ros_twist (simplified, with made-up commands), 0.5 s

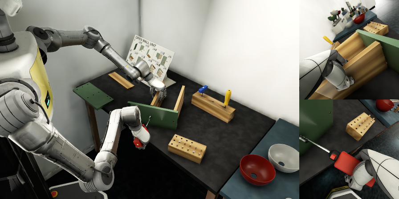R 484 45 774, -28 33 -90, 74 -52 -43, 0, tips 17 40 129, 24 57 132, 6 49 130, -11 57 130. L 674 297 842, 4 -2 -100, -82 57 -5, 10, tips 15 -31 134, 26 -57 135, 6 -57 135, -11 -57 132. Base. Camera 313 -802 1736, 21 76 -61, 96 -26 0

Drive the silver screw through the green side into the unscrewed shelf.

right_twist: {linear: {x: 0.008, y: 0.012, z: -0.001}, angular: {x: 0.00, y: 0.00, z: 0.00}}
right_gripper: {position: 0.000}
right_thumb: {thumb_x: 0.000, thumb_y: 0.000, thumb_z: 0.000}
right_index: {index_x: 0.000, index_y: 0.000, index_z: 0.000}
right_middle: {middle_x: 0.000, middle_y: 0.000, middle_z: 0.000}
right_ring: {ring_x: 0.000, ring_y: 0.000, ring_z: 0.000}
left_twist: {linear: {x: 0.000, y: 0.000, z: 0.000}, angular: {x: 0.00, y: 0.00, z: 0.00}}
left_gripper: {position: 0.000}
left_thumb: {thumb_x: 0.000, thumb_y: 0.000, thumb_z: 0.000}
left_index: {index_x: 0.000, index_y: 0.000, index_z: 0.000}
left_middle: {middle_x: 0.000, middle_y: 0.000, middle_z: 0.000}
left_ring: {ring_x: 0.000, ring_y: 0.000, ring_z: 0.000}
cmd_vel: {linear: {x: 0.000, y: 0.000}, angular: {z: 0.000}}
